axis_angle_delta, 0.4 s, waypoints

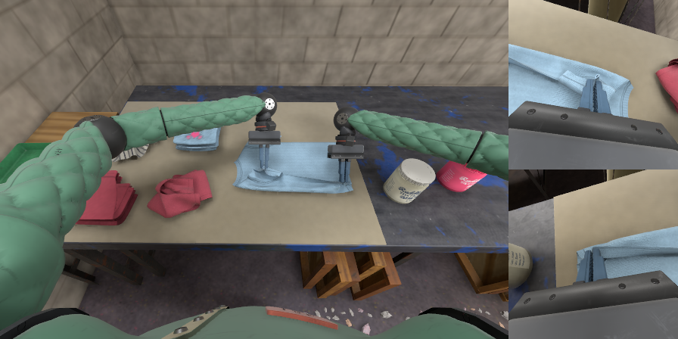R 605 -324 866, -71 1 -70, 1 100 0, 3. L 648 -38 893, -71 0 -70, 1 100 0, 4. Base. Head 0 52. Camera 141 -4 1517, 61 0 -79, 0 -100 0

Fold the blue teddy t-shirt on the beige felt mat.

right position: 0.7 0.0 -1.0; rotation: 0.01 1.00 0.00 4.8; gripper: 0.5
left position: 1.3 0.0 -2.8; rotation: 0.02 1.00 0.02 5.0; gripper: 0.5
base: 0.0 0.0 0.0
